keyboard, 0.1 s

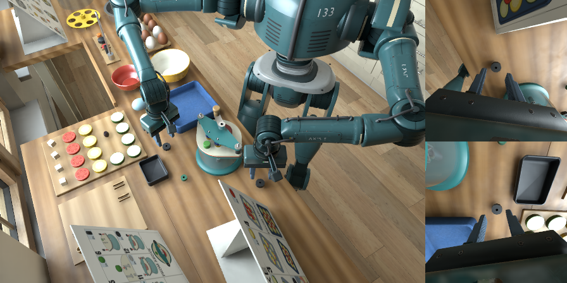R -178 813 622, 0 100 0, -71 0 -71, 42. L 121 808 476, 1 100 0, -100 1 3, 42. Base. Camera 869, -2 80 60, 100 3 0

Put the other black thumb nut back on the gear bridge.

-
